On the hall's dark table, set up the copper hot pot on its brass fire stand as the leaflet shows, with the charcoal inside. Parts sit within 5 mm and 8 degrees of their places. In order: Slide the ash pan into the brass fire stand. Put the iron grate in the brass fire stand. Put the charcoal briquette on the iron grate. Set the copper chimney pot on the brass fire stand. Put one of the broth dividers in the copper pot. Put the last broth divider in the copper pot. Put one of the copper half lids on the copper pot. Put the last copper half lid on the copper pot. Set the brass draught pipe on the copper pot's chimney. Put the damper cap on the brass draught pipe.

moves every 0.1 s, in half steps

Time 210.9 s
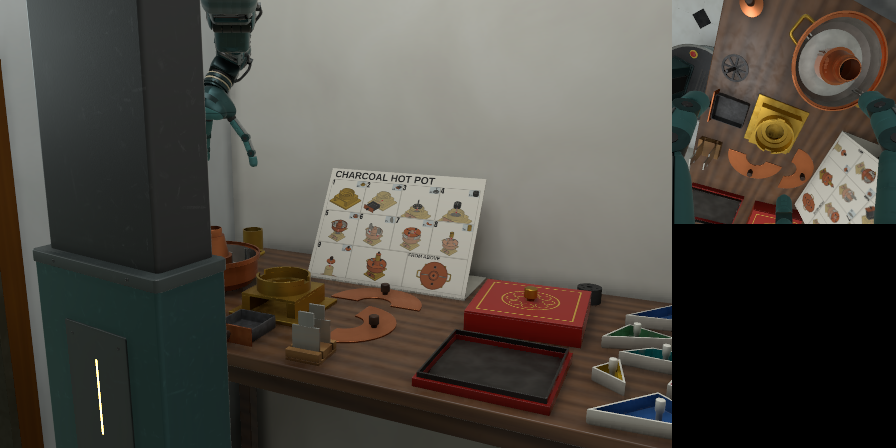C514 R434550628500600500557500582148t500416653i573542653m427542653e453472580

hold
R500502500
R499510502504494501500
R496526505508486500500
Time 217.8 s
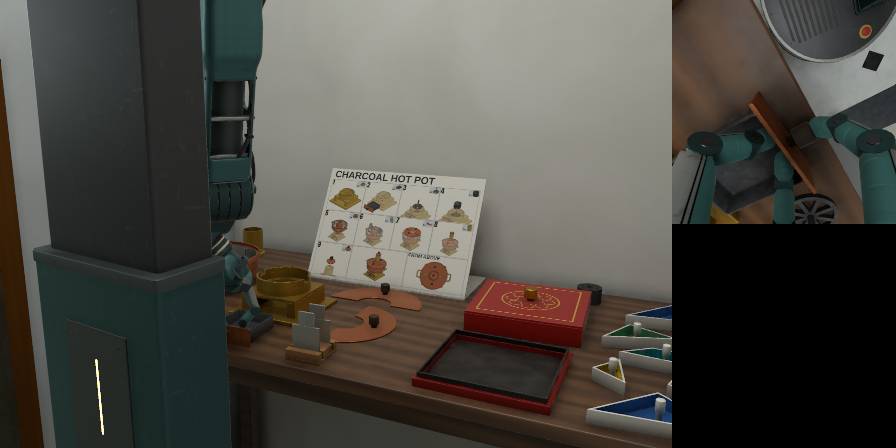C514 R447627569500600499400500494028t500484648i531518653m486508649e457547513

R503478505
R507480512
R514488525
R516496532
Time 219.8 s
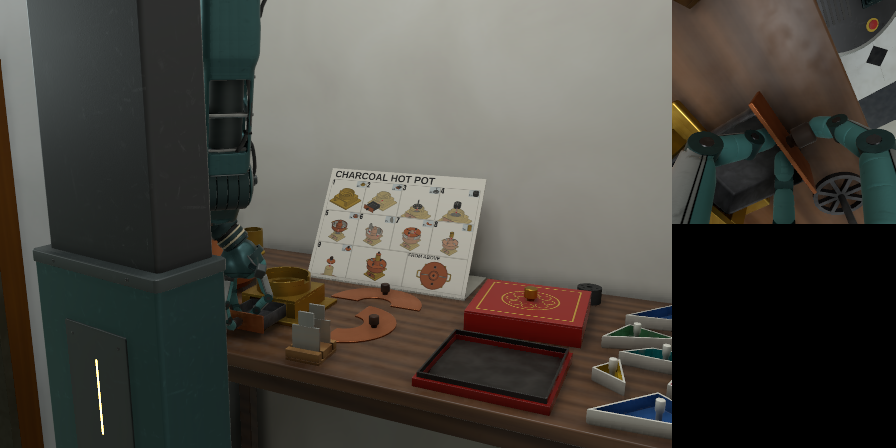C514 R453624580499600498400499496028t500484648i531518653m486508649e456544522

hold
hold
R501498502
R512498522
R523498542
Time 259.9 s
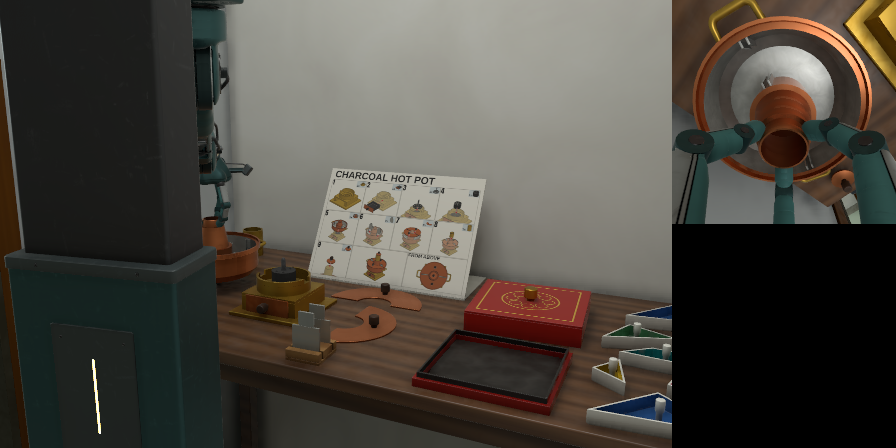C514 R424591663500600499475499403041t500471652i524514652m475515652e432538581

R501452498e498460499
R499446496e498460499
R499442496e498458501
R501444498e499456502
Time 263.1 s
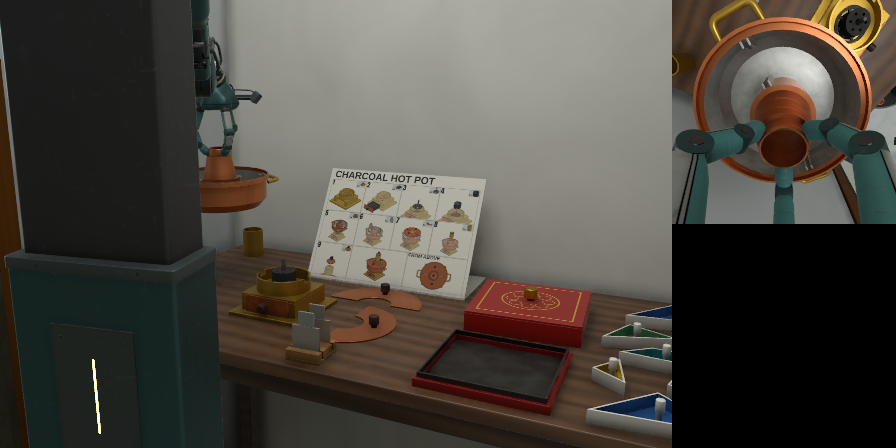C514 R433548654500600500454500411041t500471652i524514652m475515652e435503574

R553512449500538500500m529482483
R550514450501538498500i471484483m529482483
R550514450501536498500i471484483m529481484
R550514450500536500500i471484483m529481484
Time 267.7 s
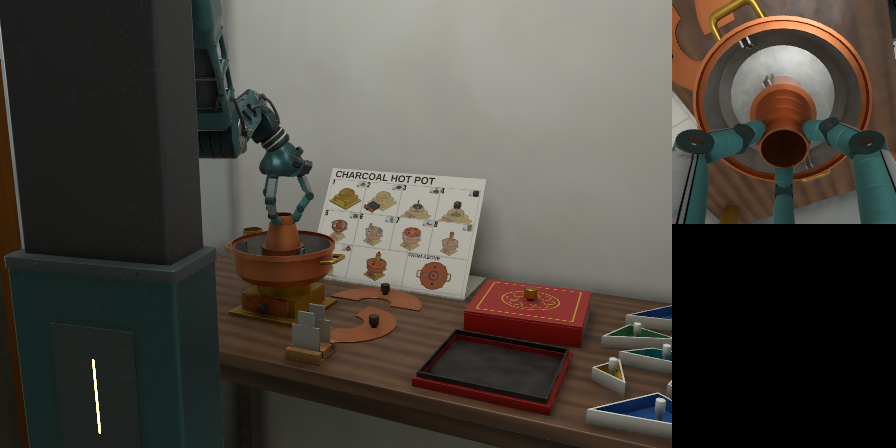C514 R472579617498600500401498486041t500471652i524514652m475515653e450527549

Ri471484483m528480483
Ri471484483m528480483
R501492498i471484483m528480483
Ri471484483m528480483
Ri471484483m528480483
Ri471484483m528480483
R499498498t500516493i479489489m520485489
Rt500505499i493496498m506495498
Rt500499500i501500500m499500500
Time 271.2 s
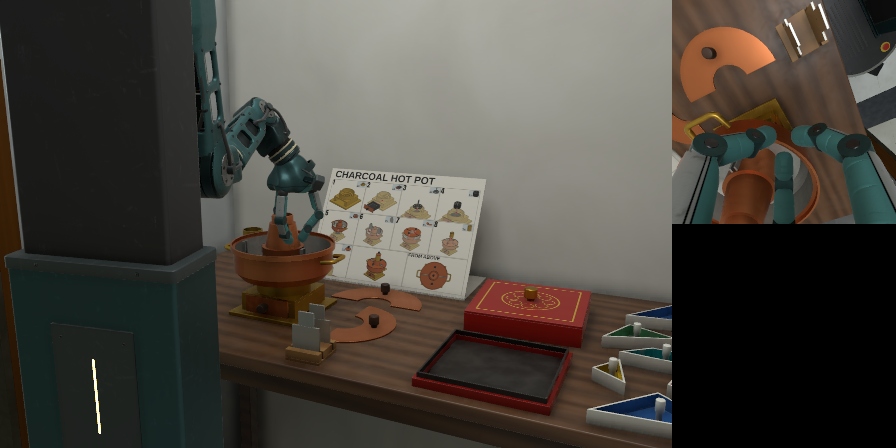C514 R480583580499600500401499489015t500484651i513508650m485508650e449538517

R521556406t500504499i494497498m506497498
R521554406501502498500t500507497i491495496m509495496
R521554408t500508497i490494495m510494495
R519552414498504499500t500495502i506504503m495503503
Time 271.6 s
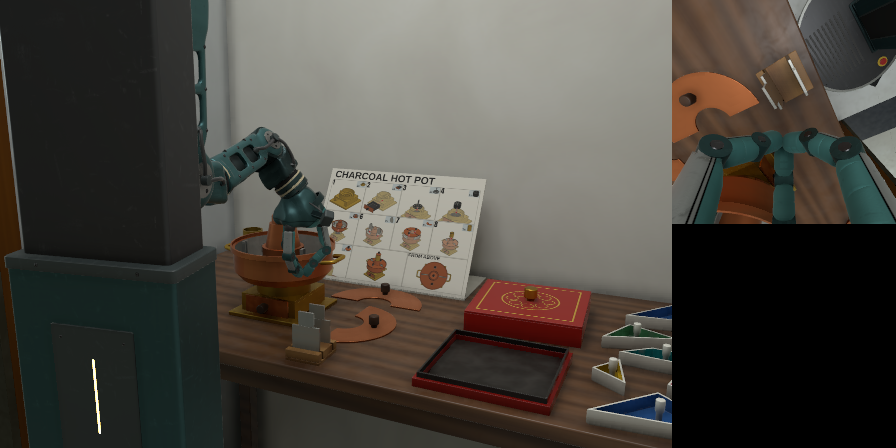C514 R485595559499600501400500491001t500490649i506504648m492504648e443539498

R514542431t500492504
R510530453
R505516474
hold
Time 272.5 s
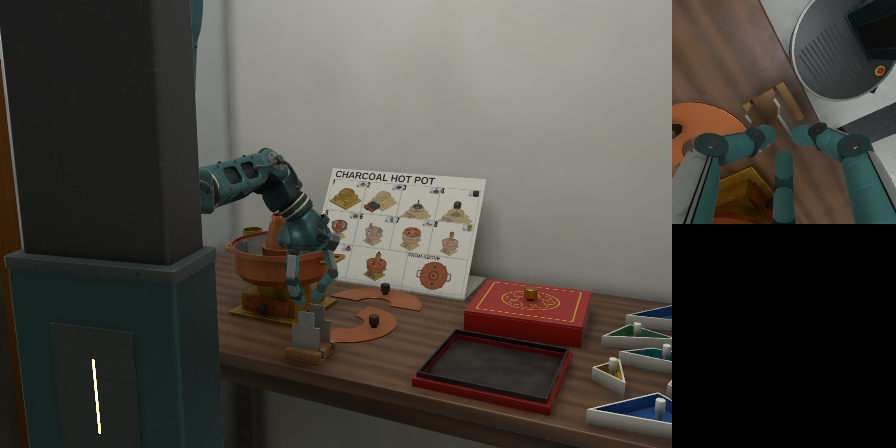C514 R487603550500600500400500492019t500482653i515509652m484509652e438538491

R507536498502500499500
R502536499
R501530498500500500500
R500522500
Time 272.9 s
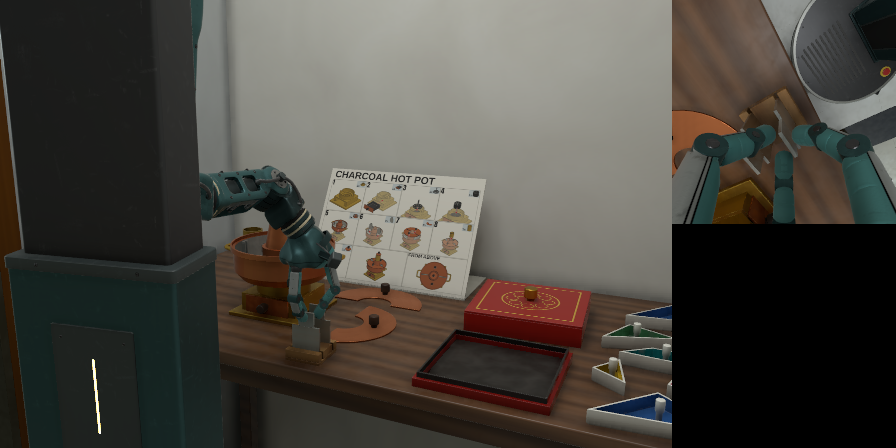C514 R488610550500600500400500492019t500482653i516509652m484509652e439538492

R499512502
hold
R500500500
Rt500503500i498499500m502499500
Rt500505500i496498500m504498500
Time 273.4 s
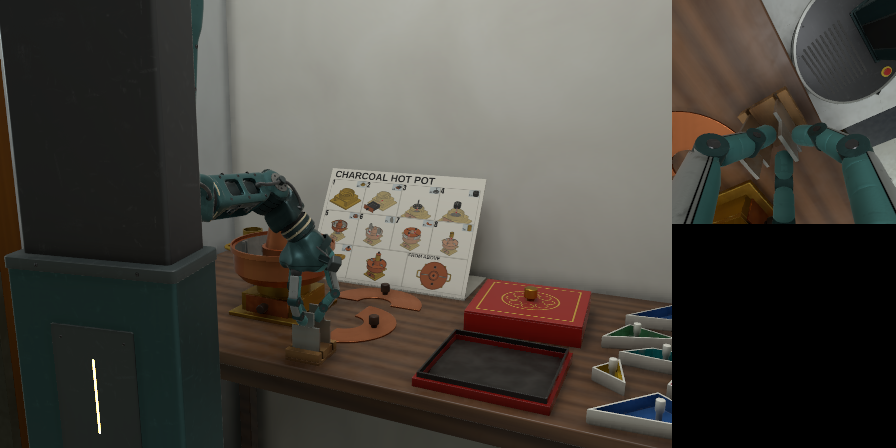C514 R488611550500600500400500492017t500483653i515509652m485509652e439538492

Rt500505500
Rt500505500i496498500m504498500
Rt500505500i496498500m504498500
Rt500505500i496498500m504498500
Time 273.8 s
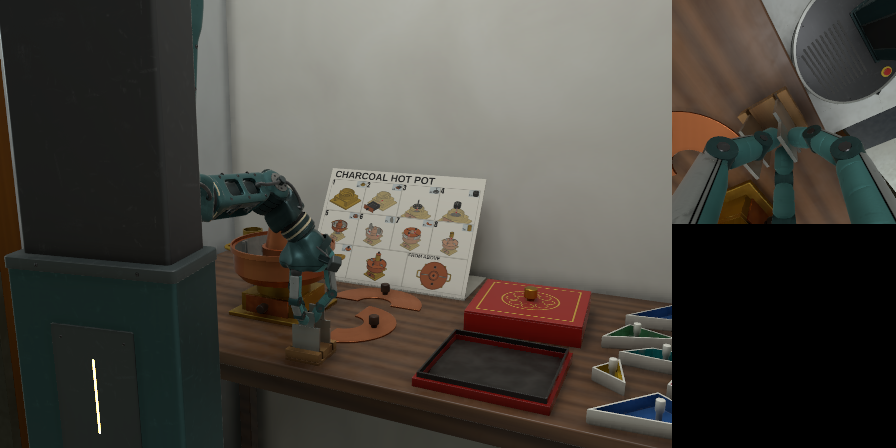C514 R488611550500600500400500492007t500489653i511506653m490506652e439538492

Rt500506500i500500499m504498500
Rt500506499i500500499m504497500
Rt500508496i489493494m509495495
Rt500513491i478487486m517490487
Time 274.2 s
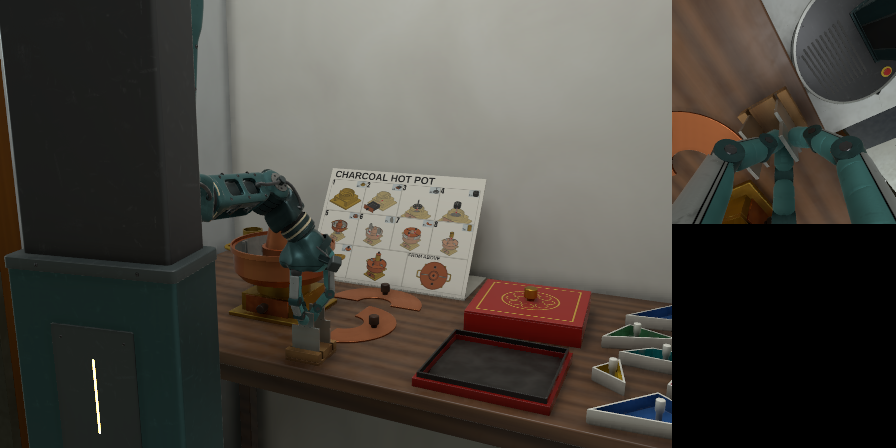C514 R488611550500600500400500492002t500493653i511506652m493504652e439538492

R500498500t500519486i471484479m524486479
R500482500i473485480m523487481
R500466500t500519488i473485480
R500464500i473485481
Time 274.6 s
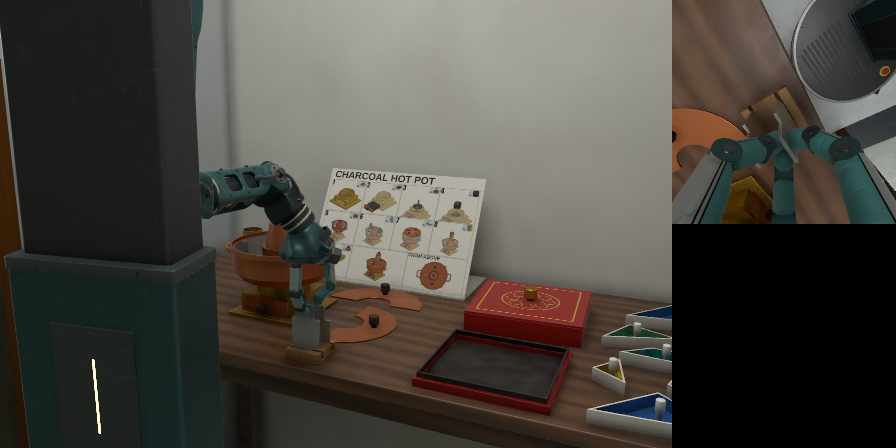C514 R488607550500600501400500492000t500494651i510506652m494503651e438538491

R500468500i473485481
R500480500i473485481
hold
hold
hold
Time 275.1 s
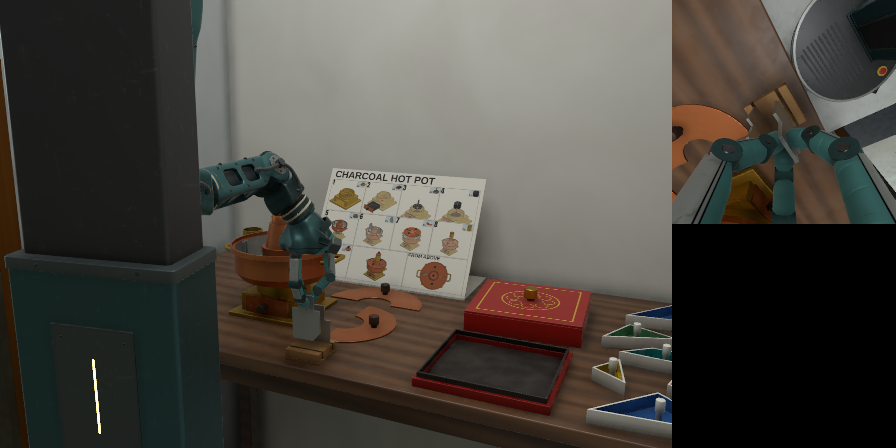C514 R488603550500600500400500492000t500494651i510506652m494503651e438538491

R501472511
R501442525
R501422540
R501414554
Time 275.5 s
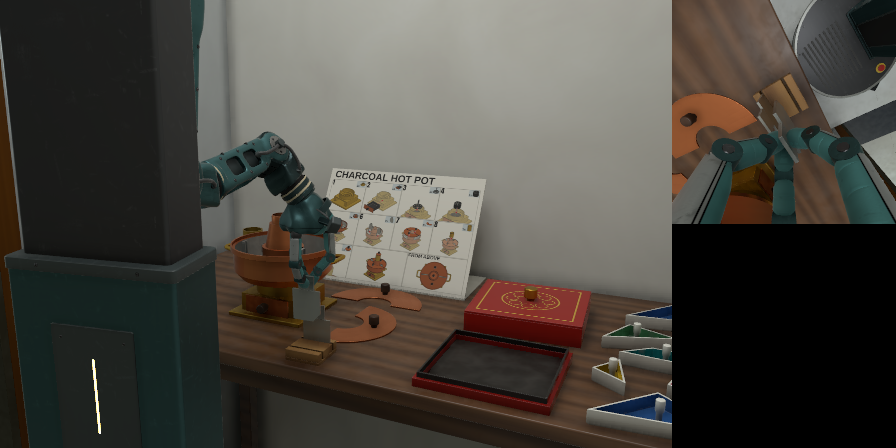C514 R488593555500600501400500492000t500494651i510506652m494503651e440538494

R502418571
R502430584498502499500
R502438592
R503446597499502502500
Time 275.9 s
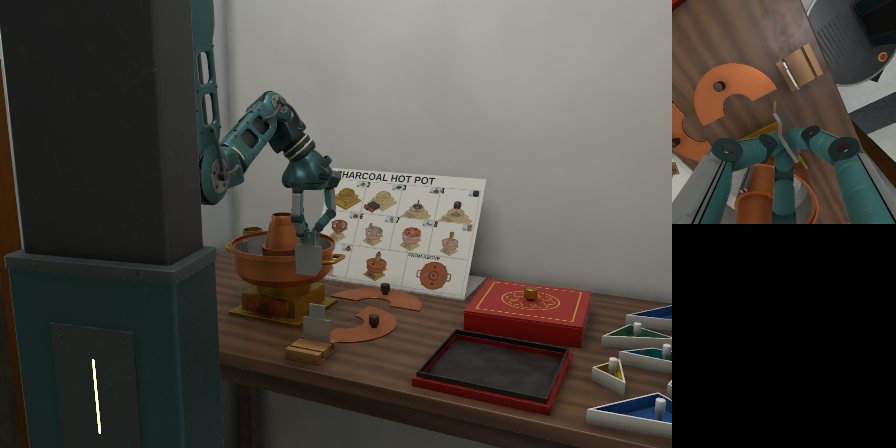C514 R488577572501600500400501493000t500494651i510506652m494503651e448539512

R502452601
R502458601
R503464603500502500500
R503474603
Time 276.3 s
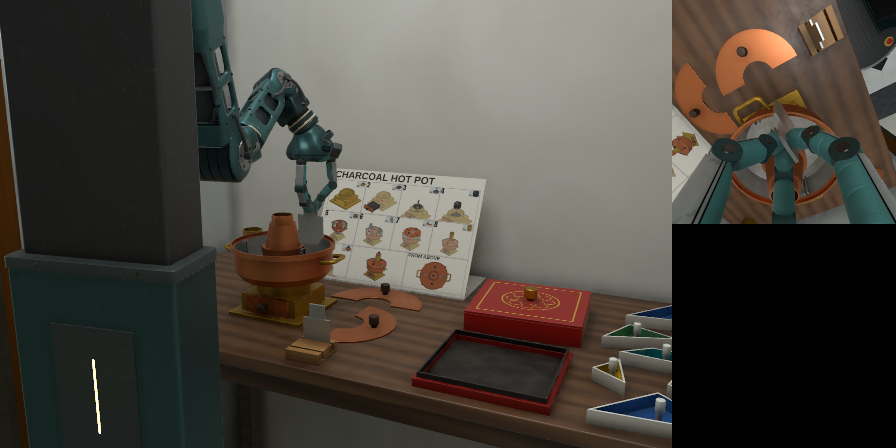C514 R489567595500600499400500494000t500494651i510506652m494503651e454533535

R502500586499502502500
R500526563
R500540535498500501500
R500540513498500501500
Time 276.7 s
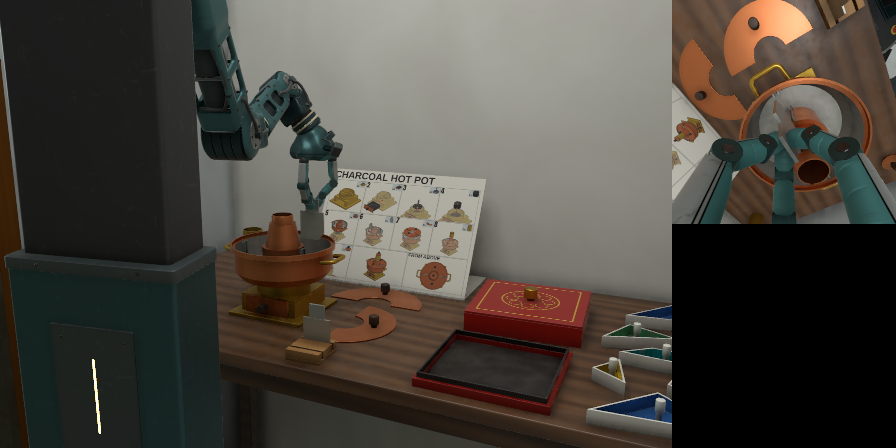C514 R489571609499600497400499495000t500494651i510506652m494503651e456527547

R501524502
R501508498
hold
hold
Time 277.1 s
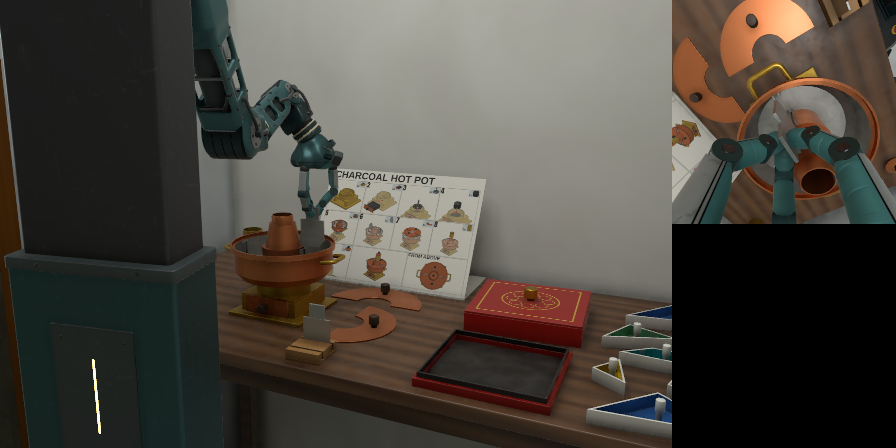C514 R489575610498600497400498495000t500494651i510506652m494503651e456527547

hold
R502500499
R502502499499500498500
R501506498
R500508500
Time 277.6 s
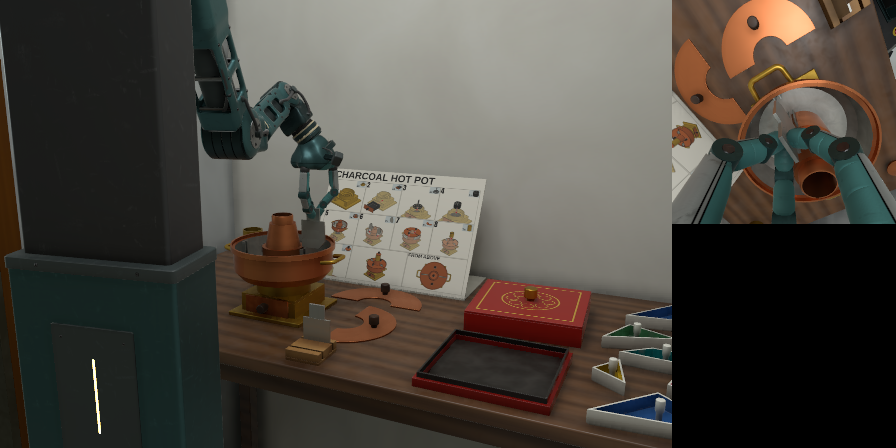C514 R489575609499600497400499495000t500494651i510506652m494503651e456527547

R500508500
R500506500
R500506500
R500506500
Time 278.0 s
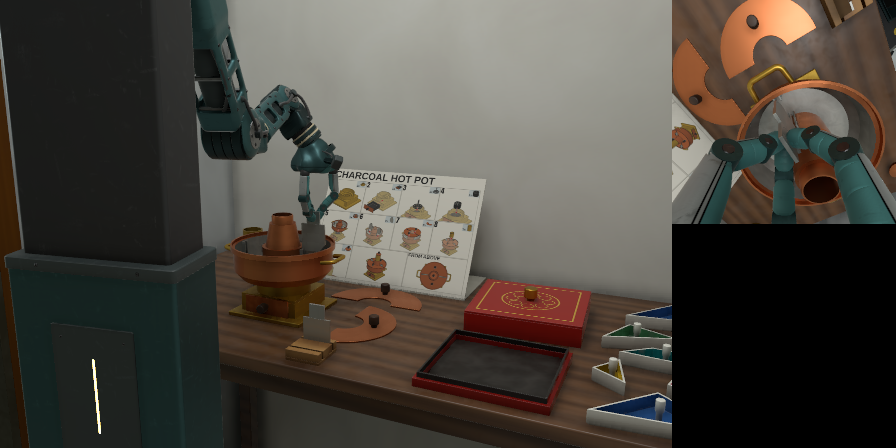C514 R489577609499600497400499495000t500494651i510506652m494503651e456527547

R500508500
R500510500
R500508500
R500506500
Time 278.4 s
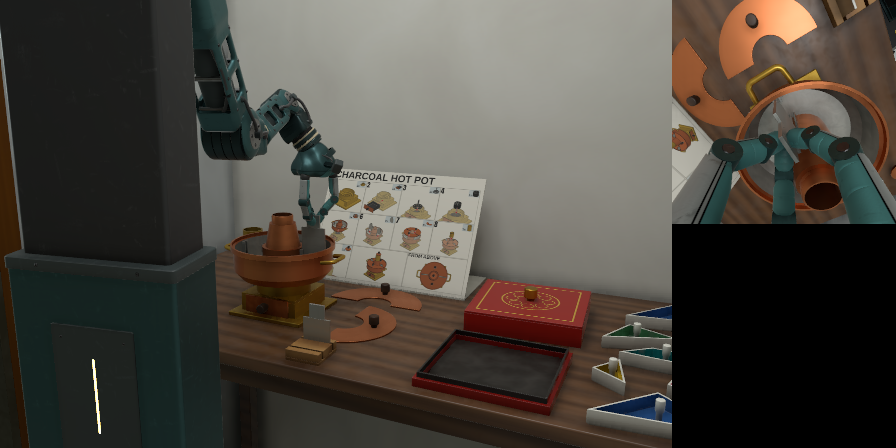C514 R489579610499600497400499495000t500494651i510506652m494503651e456527547

R500508500
R500510500
R500510500
R501510498
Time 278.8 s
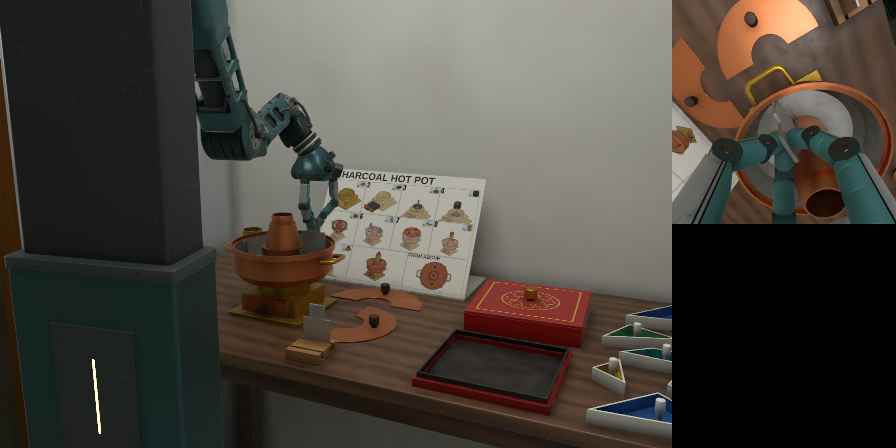C514 R489581610499600497400499495000t500494651i510506652m494503651e456527547

R501510498
R500510500
R499510502
R500510500
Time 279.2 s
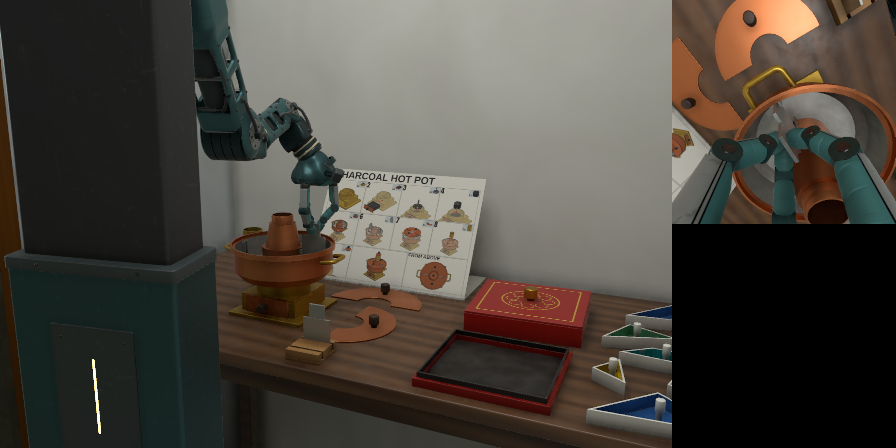C514 R489584609499600497400499495000t500494651i510506652m494503651e456527546

R500510500
R500510500
R500510500
R500510500
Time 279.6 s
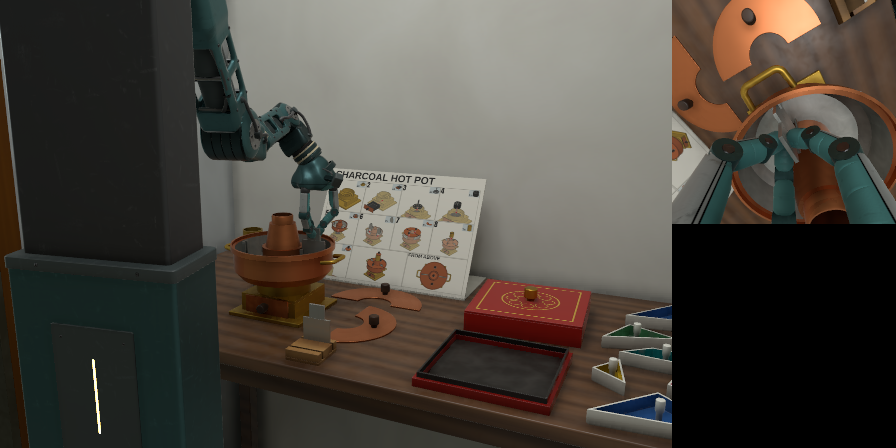C514 R489586609499600497400499495000t500494651i510506652m494503651e456528546

R500510500
R500510500
R500510500
R500510500
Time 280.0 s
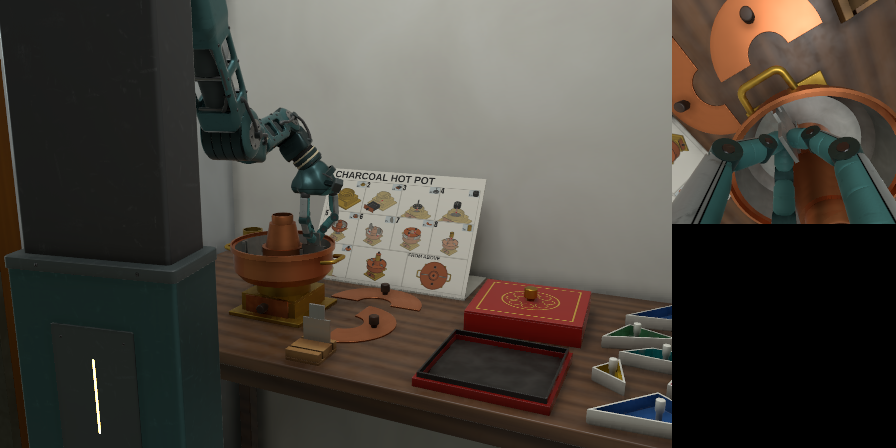C514 R489589609499600497400499495000t500494651i510506652m494503651e456527546

R500510500
R500510500
R500508500
R500506500
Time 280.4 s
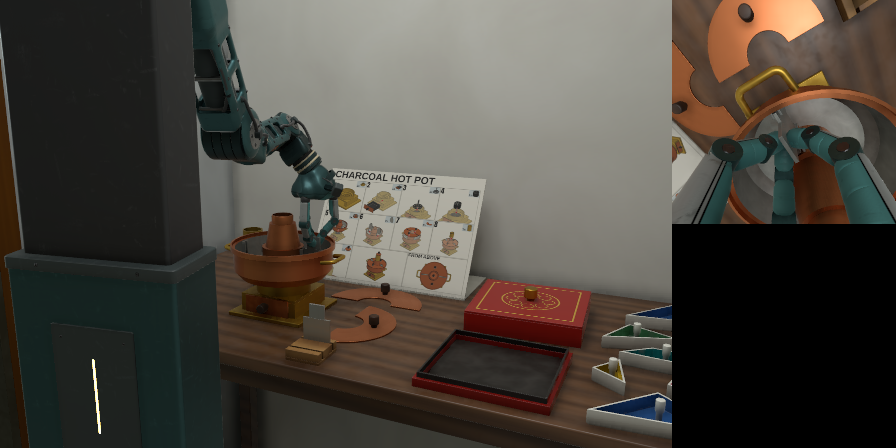C514 R489591610499600497400499495000t500494651i510506652m494503651e456527547

hold
hold
R500502500t500515491i479488486m517490487
Rt500505497i492496496m506496496
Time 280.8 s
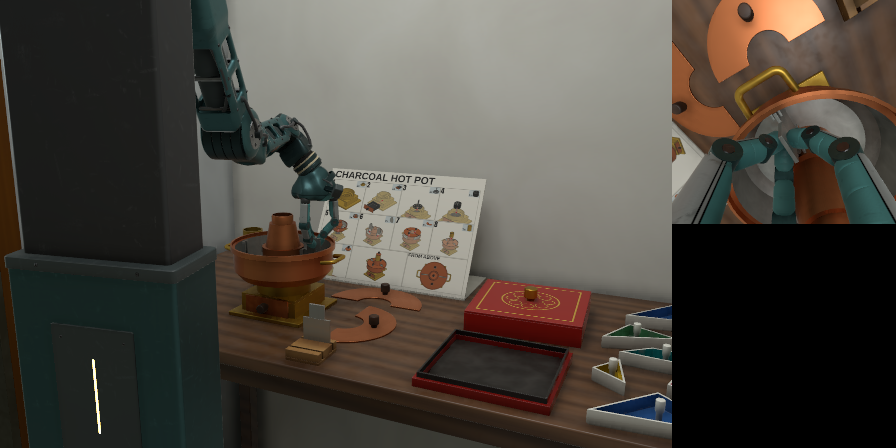C514 R489592610499600497400499495000t500494651i510506652m494503651e456527547

Rt500499500i501500500m499500500
Rt500499500
Rt500498500i501500500m499501500
Rt500498499i501501499m498501499
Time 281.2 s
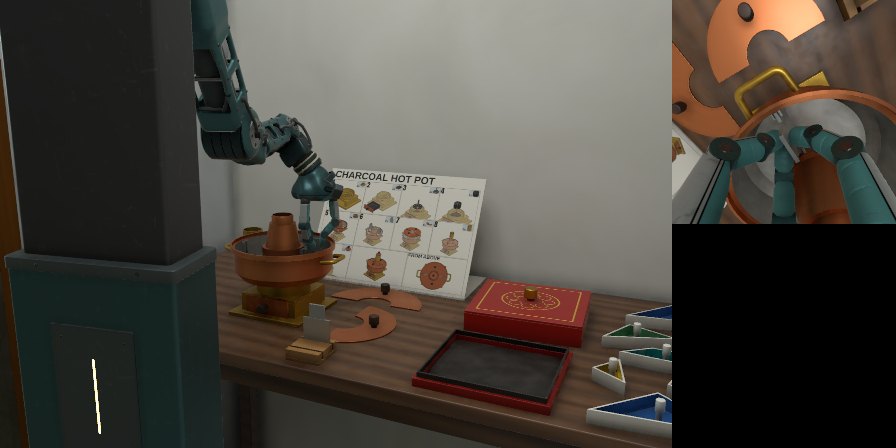C514 R489592610499600497400499495004t500491652i512507653m492504651e456527547

Rt500497499i502501499
Rm498501500
Rt500499500
Rt500498501i499500500m498501501
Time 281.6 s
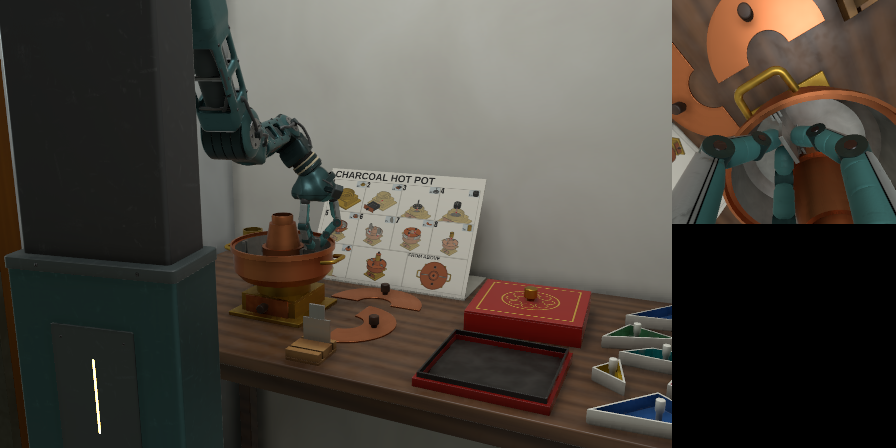C514 R489592610499600497400499495009t500489651i514508652m490506651e456527547

Rt500497501m498501501
Rm497501501
Rm498501501
R500494500t500497501i501501501m497502501
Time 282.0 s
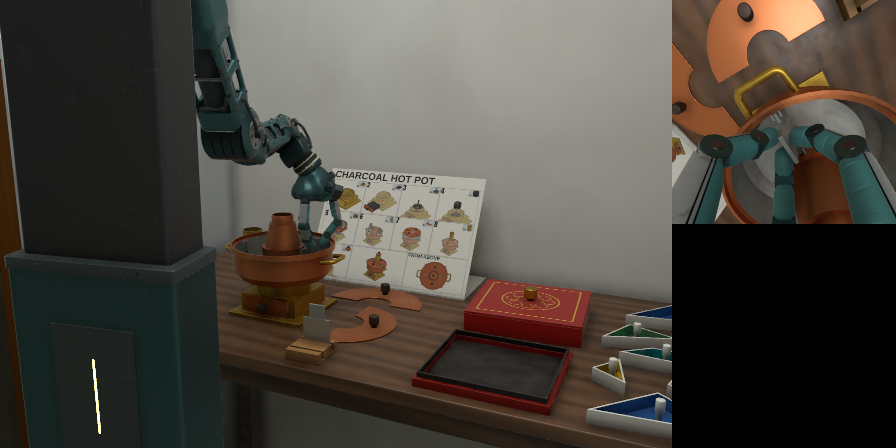C514 R489592610499600497400499495012t500486652i513508652m488507652e456527547

R501474498502500501500
R500452494504500499500t500496500i502501500m497502500
R500442477504498499500i502501500
R501448454m498501500
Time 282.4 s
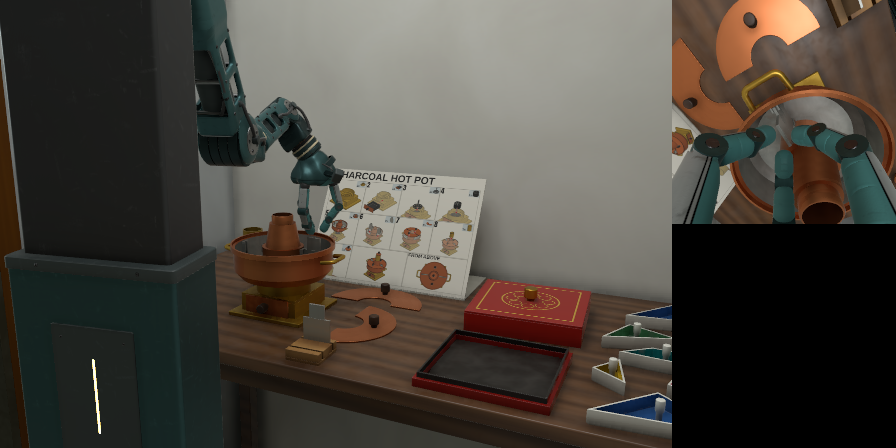C514 R490581606500600500400500494019t500482652i515509652m485509652e456529543

R504480430502498501500
R505514412
R505534404
R505540406500498500500
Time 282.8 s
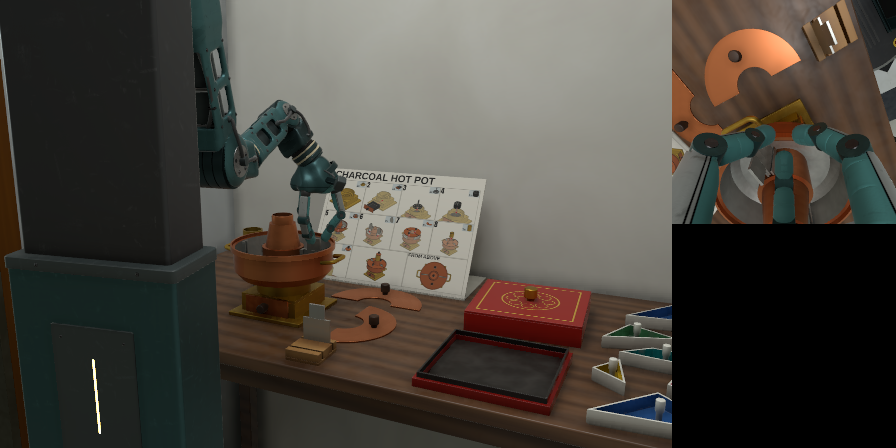C514 R491584587500600501400500493020t500481652i516509653m484509652e453536526

R504544407
R503548411498498499500
R505550414498498499500
R503548420
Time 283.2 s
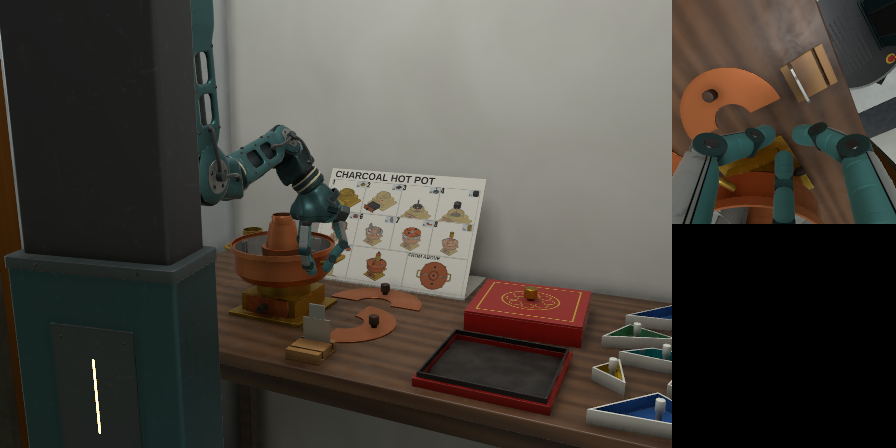C514 R492595568500600500400500492020t500481652i516509653m484509652e447539508

R502540436500498500500
R502528457
R502514480
R500504494
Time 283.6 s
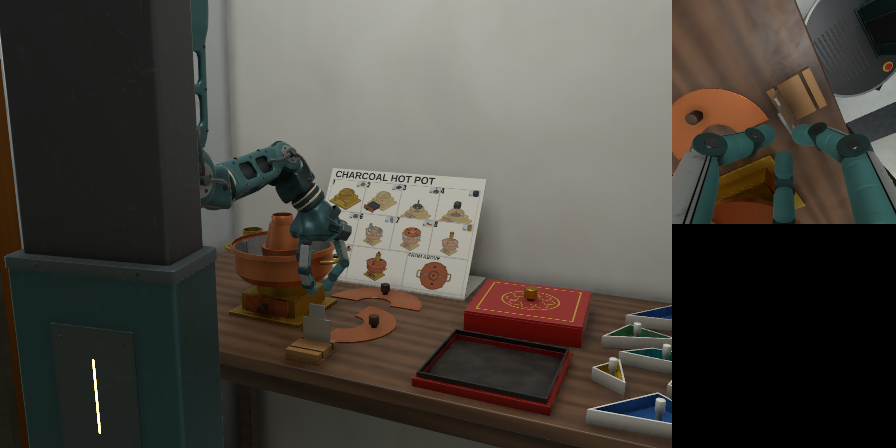C514 R492600560500600500400500491020t500481652i516509653m484509652e443539500

hold
hold
R502516501
R504534501500502500500
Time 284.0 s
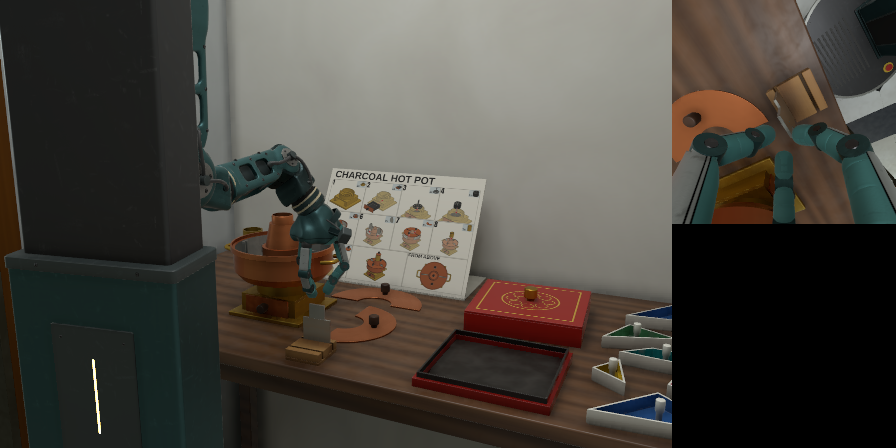C514 R492601559500600500400500491020t500481652i516509653m484509652e443539500

R504540501
R502538501
R500532500
R500524500
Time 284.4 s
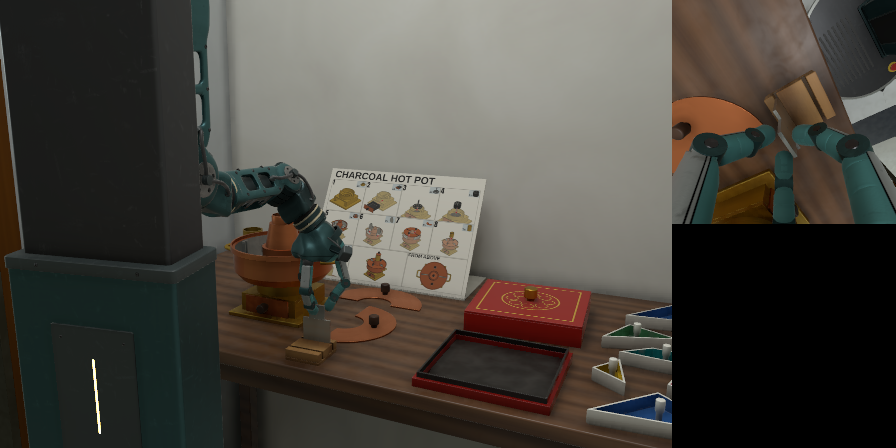C514 R492610560499600500400499492020t500481652i516509653m484509652e444539501

R500512500
hold
hold
Rt500502500i497498500m502499500
Rt500504500i495497500m504498500
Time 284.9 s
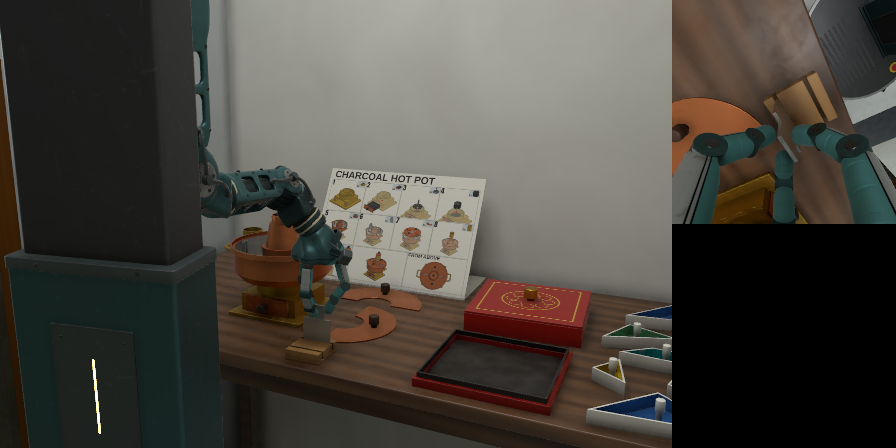C514 R492611560500600500400500492019t500482652i515509653m484509652e444539502

Rt500504500
Rt500504500i495497499m504498500
Rt500504500i495497499m504498500
Rt500504500i495497500m504498500
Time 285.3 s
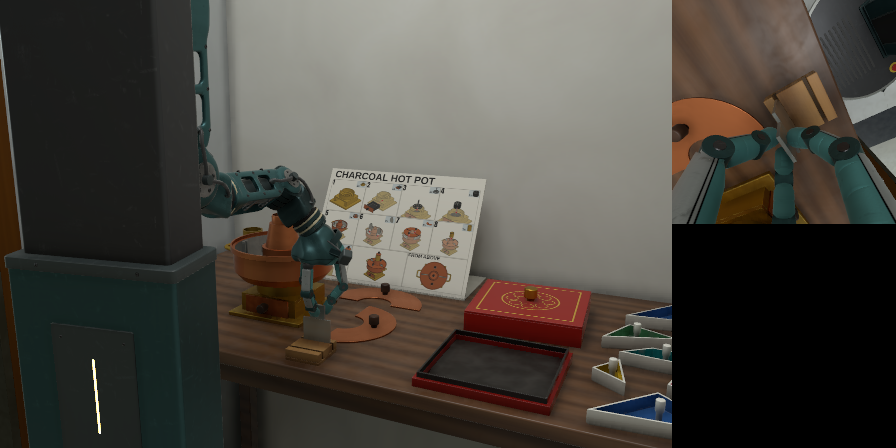C514 R492611560500600500400500492008t500487652i510506653m489506653e444539502

Rt500505500i500500499m499500500
Rt500503498i494497496m505497497
Rt500510494i484491489m515491490
Rt500516489i474485481m524487483
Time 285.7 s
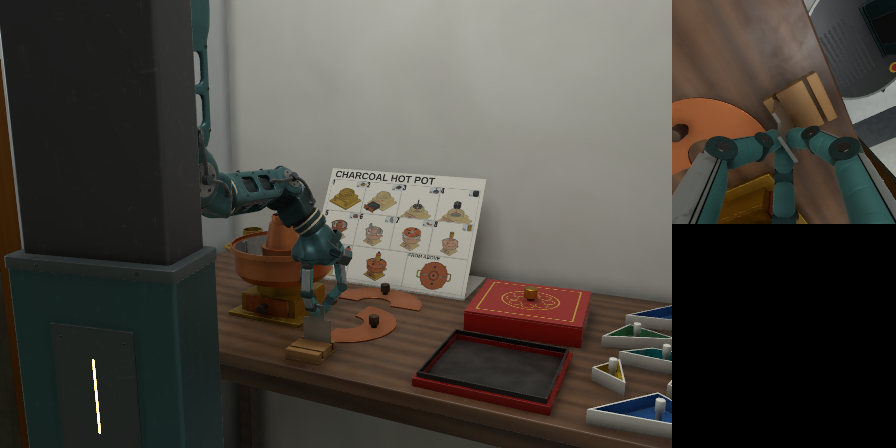C514 R492611560500600500400500492003t500490651i510506652m492505651e444539501

R500496500t500518489i473484480m523487483
R500482500
R500468500
R500464500t500515491
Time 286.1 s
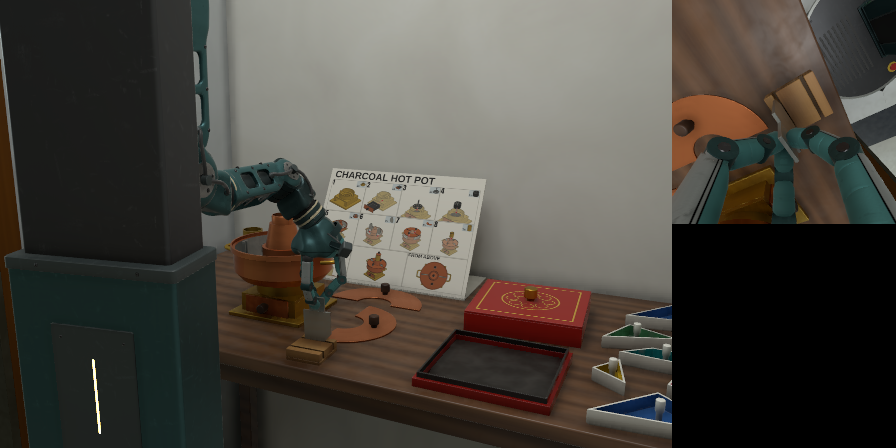C514 R492607560500600500400500492000t500493650i510506652m494503650e444539501

R500466500
R500480500
hold
hold
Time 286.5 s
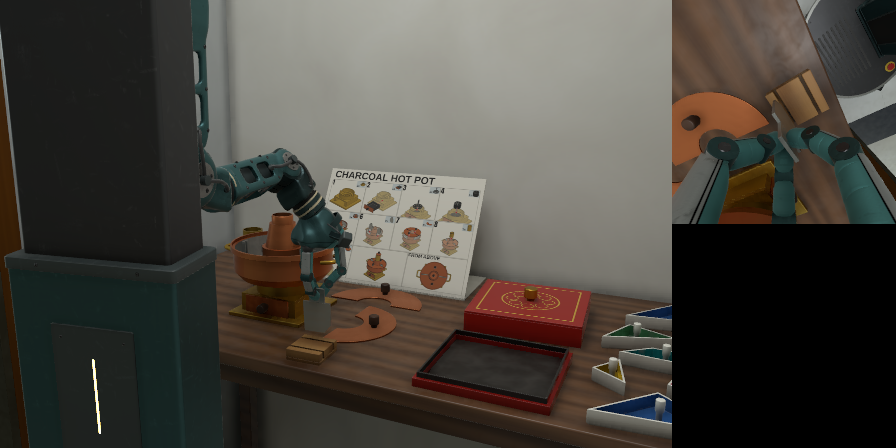C514 R492603560500600500400500492000t500493650i510506652m494503650e443539500

R483482508507508498500
R463462518514518496500
R445444525521528494500
R430434532524532495500
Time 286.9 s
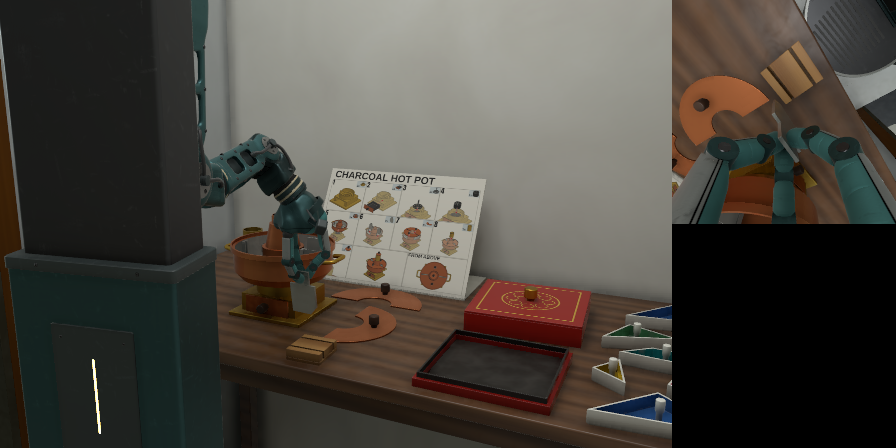C514 R483594564505599512400504508000t500493650i510506652m494503650e443539497

R425430534530534498500
R427428537532534503500
R427430537535534508500
R424434538538534511500
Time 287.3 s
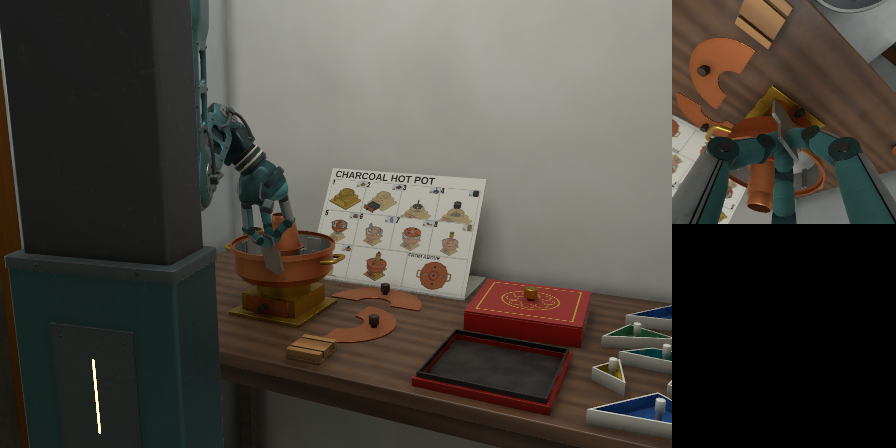C514 R467578573509593535406496533000t500493650i510506652m494503650e445538494

R417452540540536520500
R412478543538536528500
R414514545523534534500
R417546547508532538500
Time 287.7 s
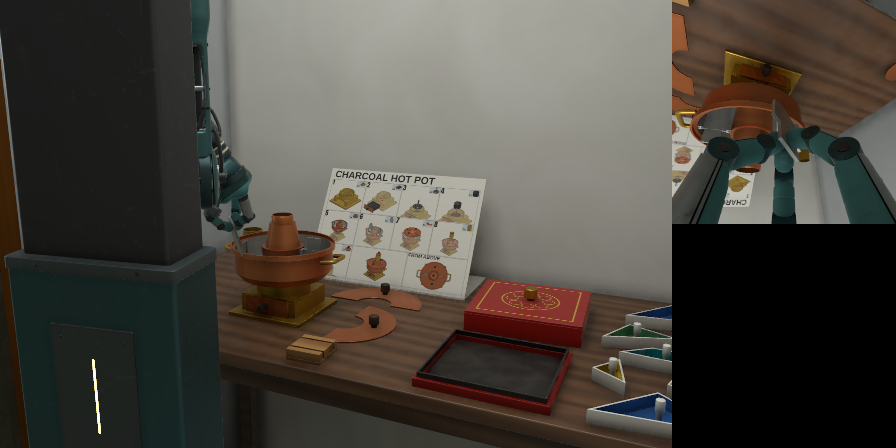C514 R448576583503584553421469553000t500493650i510506652m494503650e447539498

R420560545499530537500
R422564544498528537500
R421566543498528537500
R421564541496528536500
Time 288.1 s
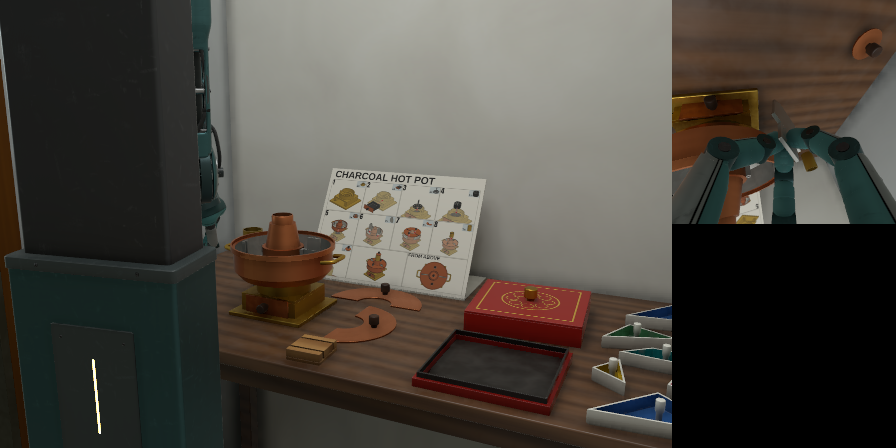C514 R431591592492585553446452569000t500493650i510506652m494503650e444539509

R423562542494530536500
R431554544494534536500
R458520542494540534500
R493482540493548531500
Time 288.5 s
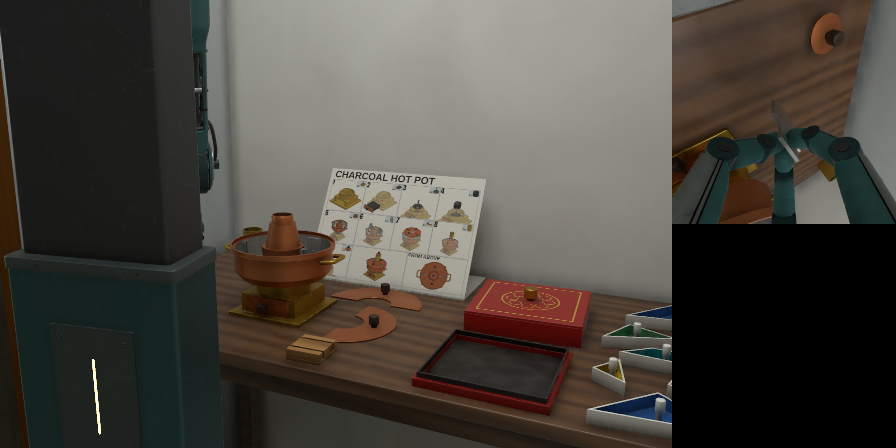C514 R419599600487584552475446581000t500493650i510506652m494503650e441537521

R523450536493554531500
R541432531495556530500
R548428529502554530500
R547432531506554531500
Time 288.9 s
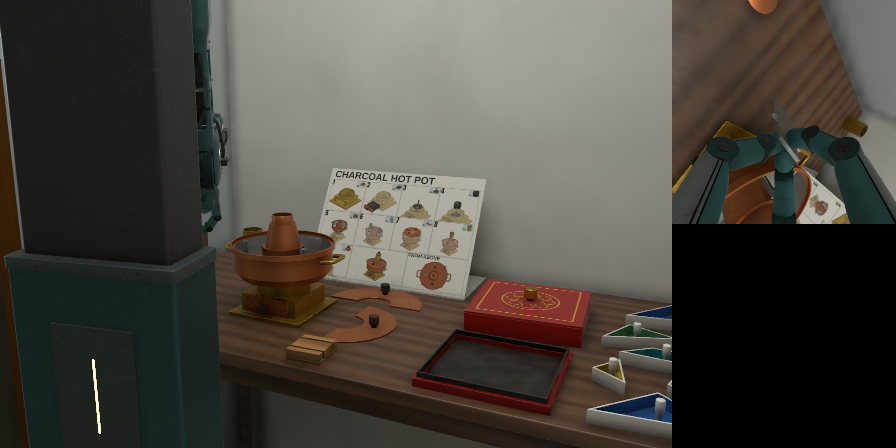C514 R426586607490583555522448583000t500493650i510506652m494503650e443537525

R547440531500558529500
R551450534492562529500
R554460537483566530500
R555468539474568530500
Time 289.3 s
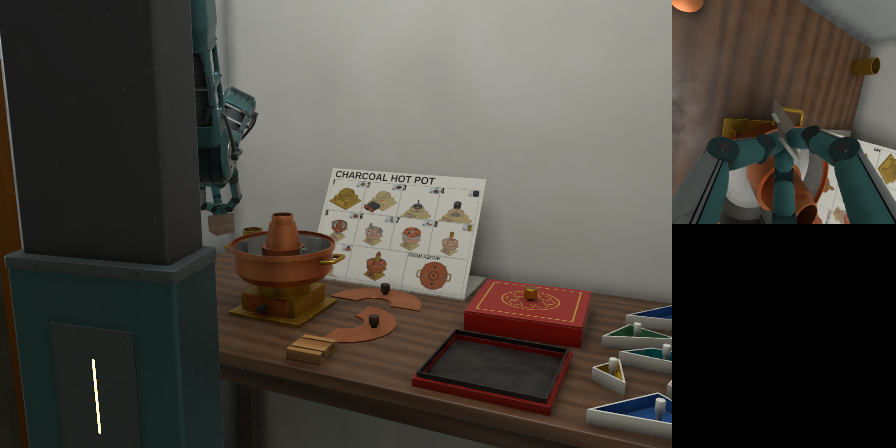C514 R438574614496585553568463564000t500493650i510506652m494503650e448535531

R555474539467570528500
R556480537460570524500
R552486536455568518500
R547494533452562513500
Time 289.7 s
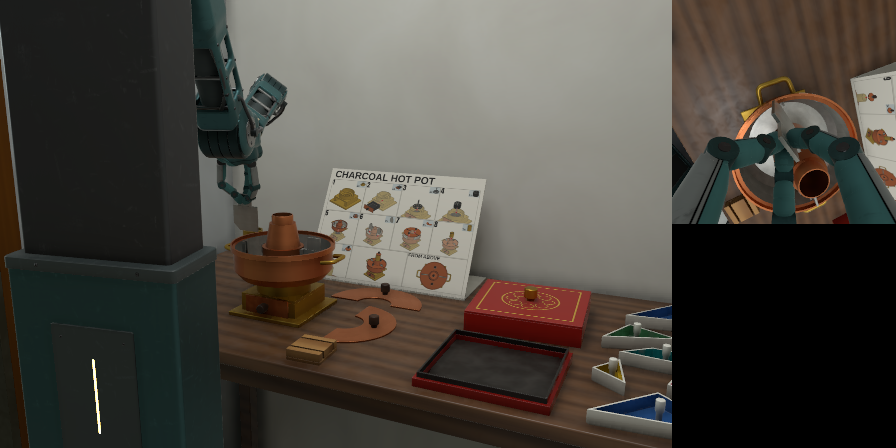C514 R451570623502598521598494520000t500493650i510506652m494503650e454527548

R531514524460542507500
R514528510474522503500
R504522501488508499500
hold
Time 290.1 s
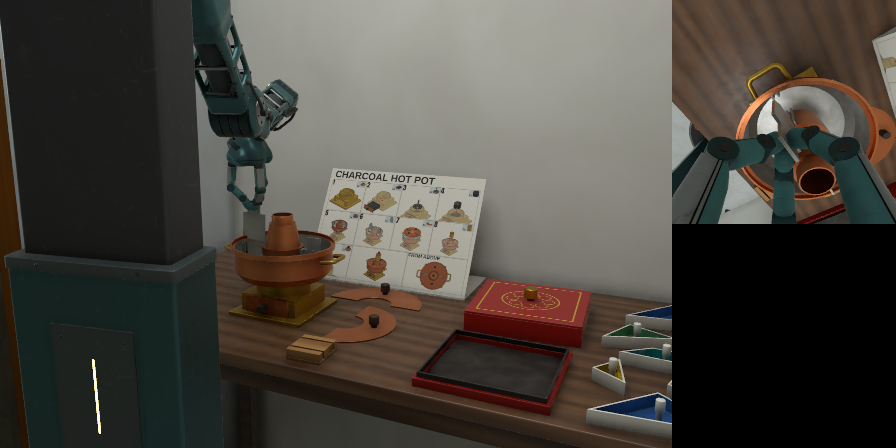C514 R454575625502600503600498505000t500493650i510506652m494503650e457519559

hold
R500498500500500500500
R500500500
hold
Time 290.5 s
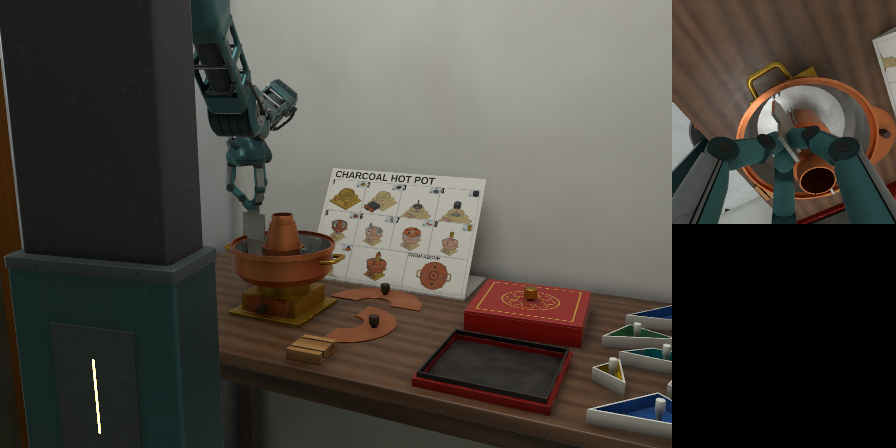C514 R454575625502600503600498505000t500493650i510506652m494503650e457519559

R500500500
R498500501500502500500
R497502503501504498500
R498506501
